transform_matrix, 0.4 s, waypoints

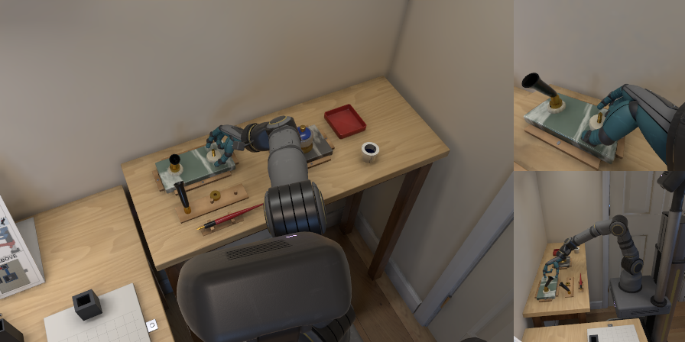R 527 36 49, 6 63 -77, 100 -1 7, 30, tips 12 10 104, 12 69 105, 5 37 62. Base. Camera -182 220 941, 55 -23 -80, -41 -91 -2
matrix: -0.039 0.998 0.057 0.527 0.774 -0.006 0.633 0.036 0.632 0.069 -0.772 0.049; gripper: 0.030; thumb: 0.012 0.010 0.104; index: 0.012 0.069 0.105; middle: 0.005 0.037 0.062
base: 0.000 0.000 0.000

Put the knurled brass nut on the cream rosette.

matrix: -0.269 0.963 -0.015 0.469 0.926 0.263 0.270 0.070 0.264 0.059 -0.963 0.054; gripper: 0.031; thumb: 0.012 0.009 0.104; middle: 0.005 0.037 0.063
